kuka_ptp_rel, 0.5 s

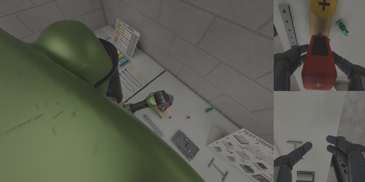R joints 78 19 94 42 -106 107, 250 -690 179, 0 0 -100, -99 -17 0, 30, tips 0 -24 146, 12 23 146, -12 23 146. L joints -29 -16 133 -7 -75 -152, 371 45 174, -2 -21 -98, 100 -7 0, 36, tips 0 26 144, 12 -27 146, -12 -27 146. Torso joints 724. Base. Camera 72 44 888, 29 33 -90, 75 -66 0

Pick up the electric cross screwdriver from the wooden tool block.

R: GRIP(30.5)
L: PTP_REL {A1 -0.14, A2 5.11, A3 7.04, A4 0.10, A5 -12.07, A6 -1.44}
L: GRIP(20.9)
